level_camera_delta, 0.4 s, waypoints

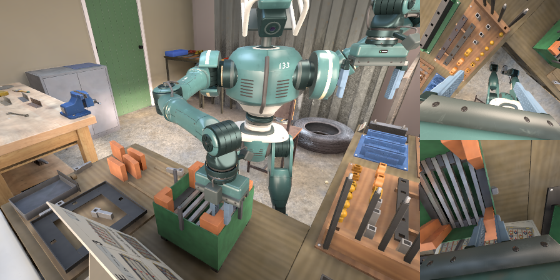R 20 410 381, 0 100 0, 84 0 -54, 21. L 407 179 579, 0 100 0, -99 0 14, 110. Base. Camera 574, -1 48 88, 100 2 0

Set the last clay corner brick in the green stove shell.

R501505497500500500515 L500500500 B500500500
